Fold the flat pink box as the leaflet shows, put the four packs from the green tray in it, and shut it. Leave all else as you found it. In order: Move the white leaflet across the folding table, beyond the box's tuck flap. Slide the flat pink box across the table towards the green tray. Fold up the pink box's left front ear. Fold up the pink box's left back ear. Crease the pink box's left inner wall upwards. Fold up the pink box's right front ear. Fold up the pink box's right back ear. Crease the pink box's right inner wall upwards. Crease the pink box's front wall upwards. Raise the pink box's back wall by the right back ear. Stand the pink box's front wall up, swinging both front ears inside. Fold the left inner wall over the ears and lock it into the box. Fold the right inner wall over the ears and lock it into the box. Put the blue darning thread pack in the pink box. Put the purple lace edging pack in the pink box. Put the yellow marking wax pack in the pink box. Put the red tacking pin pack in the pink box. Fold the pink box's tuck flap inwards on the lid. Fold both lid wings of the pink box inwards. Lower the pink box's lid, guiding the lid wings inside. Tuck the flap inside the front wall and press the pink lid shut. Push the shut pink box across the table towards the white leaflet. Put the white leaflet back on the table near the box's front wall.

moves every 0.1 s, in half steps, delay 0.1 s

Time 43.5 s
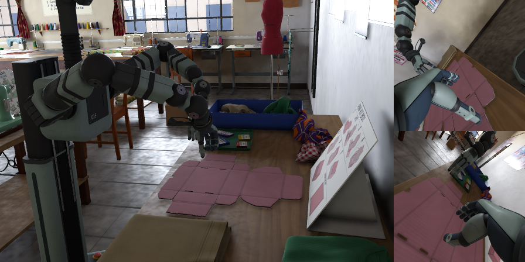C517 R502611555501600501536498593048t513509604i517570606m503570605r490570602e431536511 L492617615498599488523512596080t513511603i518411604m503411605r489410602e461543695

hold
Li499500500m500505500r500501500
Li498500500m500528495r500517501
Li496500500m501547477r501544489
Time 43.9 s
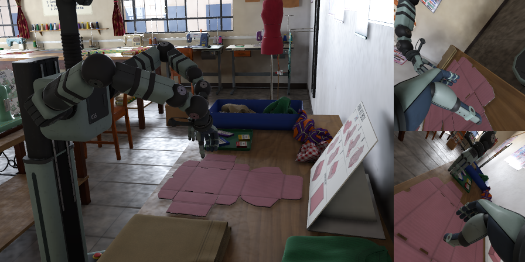C517 R502611555501600501536499593048t513509604i517570606m503570605r490570602e431536511 L492617615498599488523512596080t513511603i517411604m503415605r489411602e461543695

Lm501542464r502552464
Li497500500m503522468r501535456
Lr501512470
Lm500502494
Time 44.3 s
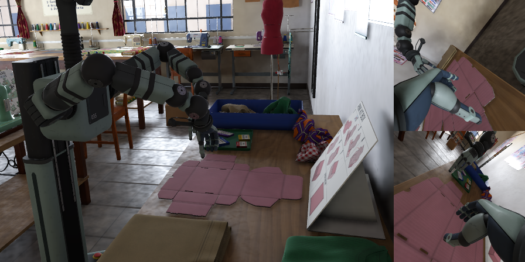C517 R502611555501600501536499593048t513509604i517570606m503570605r490570602e431536511 L492617615498599488523512596061t513510603i513411604m505462569r491467564e461543695

Lm500501495r501500495
Lr501499496
Rt500499500i500502500m500499500 Lr500499497
Rt500495501i499507501m500489496r500493499
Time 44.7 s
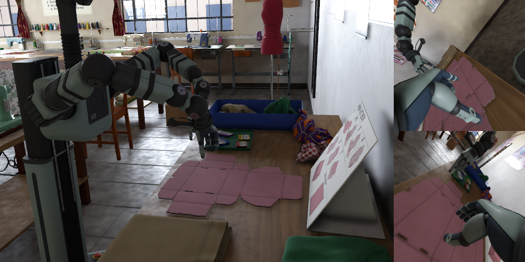C517 R502611555501600501536499593048t513509604i517570606m503570605r490570602e431536511 L492617615498599488523512596060t513511603i513412604m505464563r492466556e461543695

Rt500488501i497513500m501473482r500475488
Rt500484499i496515498m502471467r501467472
Rt500487498i497512498m502481465r502473462
Rm501493480r502489467
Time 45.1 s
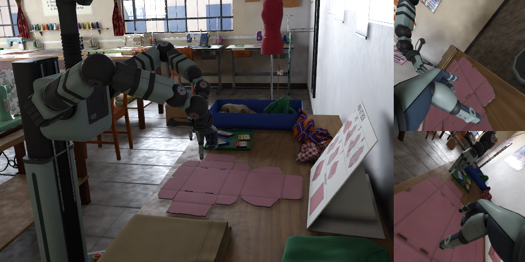C517 R502611555501600501536499593055t512495605i514585605m504540579r491540582e431536511 L492617615498599488523512596060t513511603i513412604m505464563r491466556e461543695

Rm500498492
Rm500500496
Rr500500498
R497502501m500500498 L498504499t500494502i500502501
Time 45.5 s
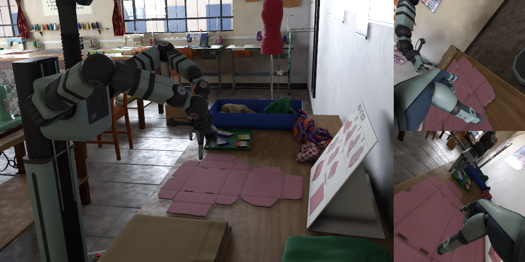C517 R502611555501600501536498593060t512490603i513588604m505537564r492534556e431536511 L492617615498599488523512596060t513511603i513412604m505464563r491466556e461543695

R491532518 L493528495497498501500t500491500i500505501
R487568536 L489556490496494501500t500488496i500508499
R489594532 L488572487493492502500t500488490i500509494
R492596516 L489572488493492502500t500489487i500509489
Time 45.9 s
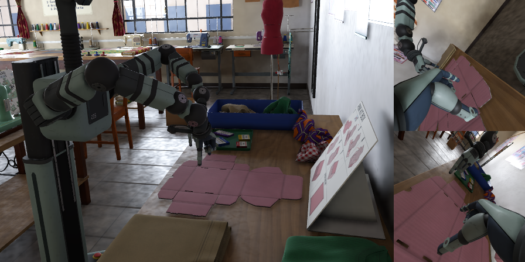C517 R501620560501600501536498593060t512490603i513588604m505537563r492534556e434539512 L491625614498599486521514597044t512499602i513420605m505464563r491466556e463546694

R495566502 L493548491t500496493i500509488
L493518495t500497495i500503494
R496500499 Li500502498
Lt500495498i500504500m500500499r500500499
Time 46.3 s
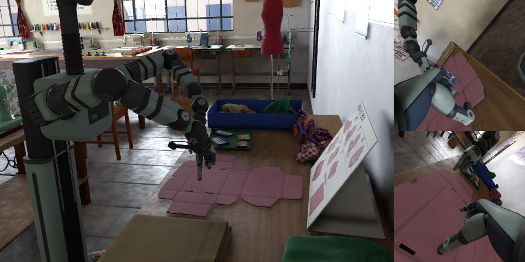C517 R500631561501600501536498593060t512490603i513588604m505537563r492534556e437546513 L490634613498599483518517597032t513491592i513430593m505464563r491466556e465552693

Lt500500499i500501499r500501500
Lt500498500i500502499
R500500500 L500498500t500501500i500499499
R502498501 L500496500m500500501
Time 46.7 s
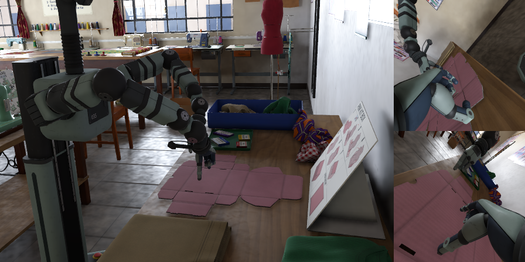C517 R500631561501600501536498593060t512490603i513588604m505537563r492534556e437546513 L490633613498599483518517597028t513489591i513432592m505464562r491467556e465552694

Lr500499500
hold
hold
R496532499501498498500 L496524494
R496562499 L495550490
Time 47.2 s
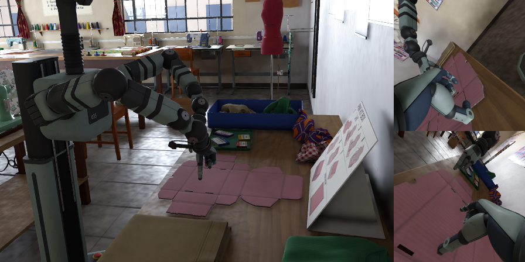C517 R501631561501600501536498593060t512490603i513588604m505537563r492534556e438546513 L490633613498599483518517597029t513490591i513431592m505464563r491466556e465552694

R497566497 L496556492
R499544497 L499540496
R496522499 L496520499
R493522495 L496508499
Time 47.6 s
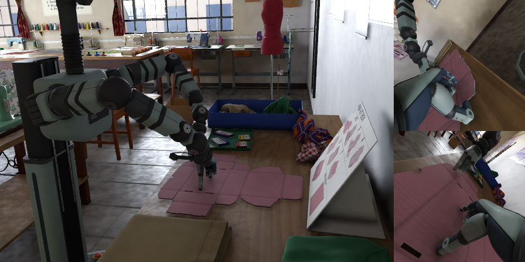C517 R501641561502600502535498594062t514487603i513587604m505537563r492534556e440552514 L490643612498599483518517597029t513490591i513431592m505464563r491466556e469556690

Rt499503501i500502499
Rt500504501
Ri500503499
Rt500505502 L500502494
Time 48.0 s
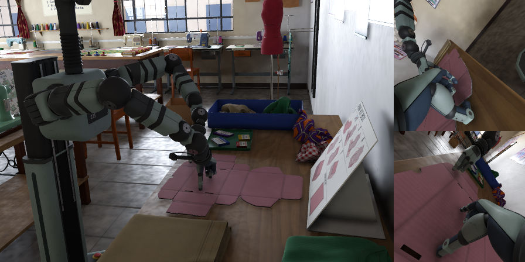C517 R501641562502600501535498594063t513486602i512587604m505537563r492534556e440553515 L490643612498599483518517597030t513490591i513431592m505464563r491466556e469557690

Rt500506502 L500504489
Rt500507502i501503499 L496502486
L495502483
Rt500507502 L496498486502500501500
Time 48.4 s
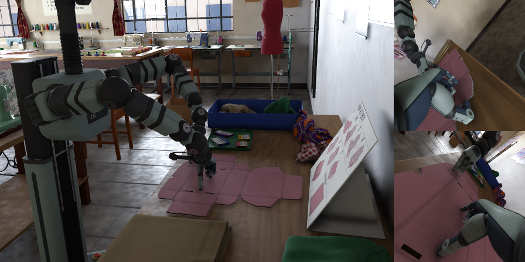C517 R501641561502600501535498594063t513487602i512589604m505537563r492534556e441552515 L489644610498599483518517597030t513490591i513431592m505464563r491466556e470557689

Rt499508502 L496494492
L498484493493500502500
Rt499509503 L498474493482500502500e486514527
L497462490473500503500
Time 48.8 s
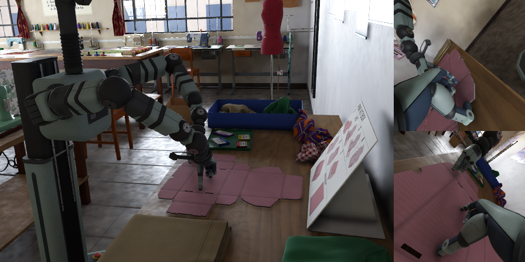C517 R501641561502600501535499594063t513487602i513589604m505537563r492534556e441552515 L489642609498599483518517597031t513491591i513431592m505464563r491466556e470556688

L496454488473502505500t500497499
Rt498509502 L494450476477502505500
Rt499509502 L491452465484500503500
Rt499510502 L487458453t500496499
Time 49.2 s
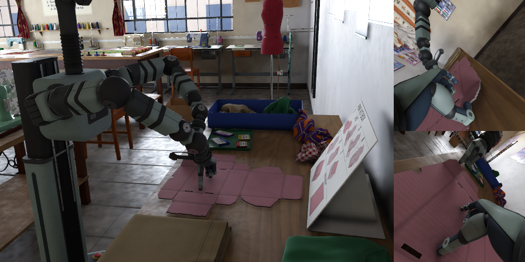C517 R501641561502600501535499594062t513488603i513589604m505537563r492534556e440552515 L489634607495594467517534593031t513492591i513431592m505464563r491466556e466559694

L485468446
L482482438
Rt499511503 L482496436t499500500
Rt499509502 L483514439506500500500
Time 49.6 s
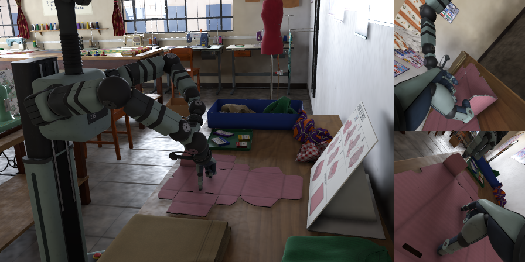C517 R501641561502600500535499594062t513489603i513590603m505537563r492534556e440552515 L486627597495593464517536592028t513488590i513431592m505464563r491466556e468556691

Rt499508502 L486532444516500497500
Rt499507501i501500500 L488544451520500497500t499503501
Rt499507501i500499500 L488546457522500497500e527506435
L490548469523500495500t500502500e521504440
